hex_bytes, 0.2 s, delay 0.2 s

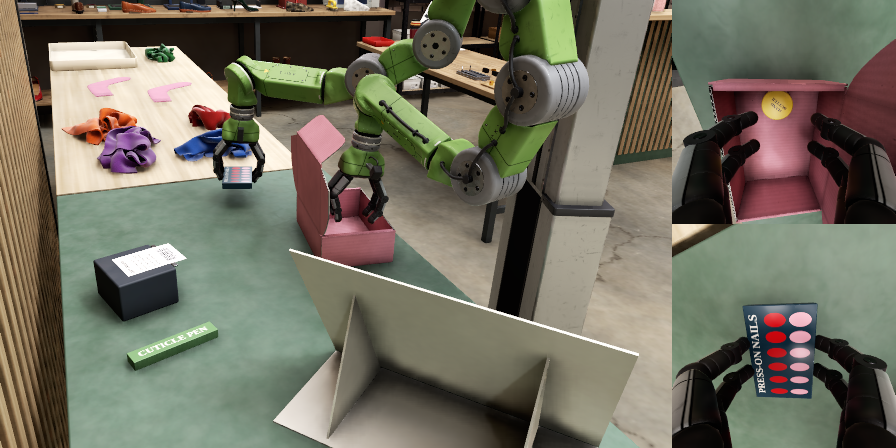R -230 564 1452, -8 100 -1, 99 8 11, 68, tips 18 -45 147, 18 39 146, -18 40 146, -18 -44 147. L 57 537 1171, -12 99 -4, -96 -13 -27, 58, tips 18 37 147, 18 -37 146, -18 -37 146, -18 37 146. Base. Camera 637, 2 43 90, 100 -4 0

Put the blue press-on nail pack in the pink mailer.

8008007E88008008009328008008008008008008008008008008008008008008008008008008A0800800800800800800800800800800800800800800800
